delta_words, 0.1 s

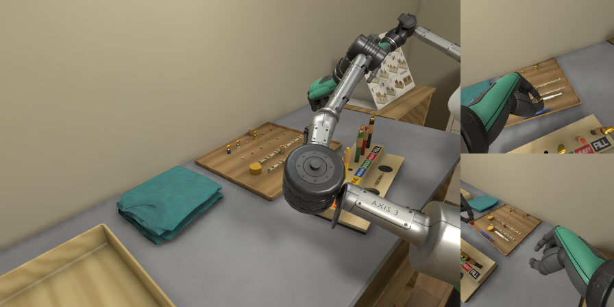R 441 298 1020, -26 82 -52, -89 0 45, 8, tips 15 30 124, 15 64 125, 6 43 74, -10 40 66, -22 39 59. L 250 313 785, 21 94 27, 77 1 -63, 0, tips 16 -38 124, 16 -56 126, 6 -44 67, -10 -42 60, -21 -40 54. Base. Camera 489, -3 48 88, 100 7 0

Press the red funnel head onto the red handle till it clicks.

R right 1 tipaway 0t500500500i500500500m500500500r500500500l501500499 L right 1 tipaway 0t501494498i501505498m500500499r500500499l500499500 B463474500
